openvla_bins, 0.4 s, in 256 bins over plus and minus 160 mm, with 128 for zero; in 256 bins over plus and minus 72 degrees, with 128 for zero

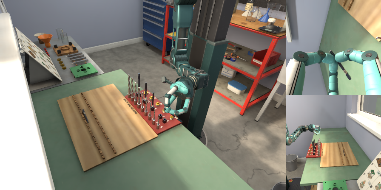R 99 68 730, -55 78 -30, 51 60 61, 1, tips 0 -6 137, 11 7 137, -6 4 137. Base. Camera 657, 1 -80 -60

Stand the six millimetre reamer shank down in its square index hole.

128 107 173 158 99 189 5 128 128 128 128 128 128 128 128 128 128 128 128
